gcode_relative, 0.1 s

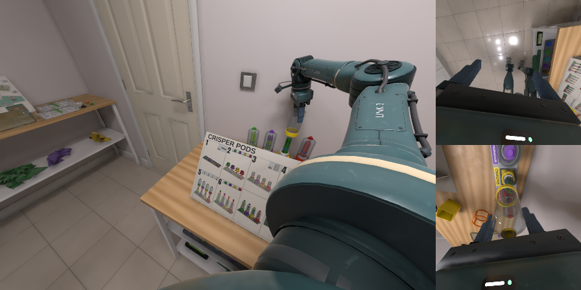R 317 -732 289, -17 -13 -98, 64 -77 0, 58. L 472 236 385, 0 0 -100, 0 -100 0, 110. Base. Head -41 36. Camera 95 -57 570, 61 -53 -58, -66 -75 0

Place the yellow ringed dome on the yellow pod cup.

T1 G91 G1 X1.0 Y-2.1 Z-5.0 A0.1 B0.3 C-1.1 S54.5
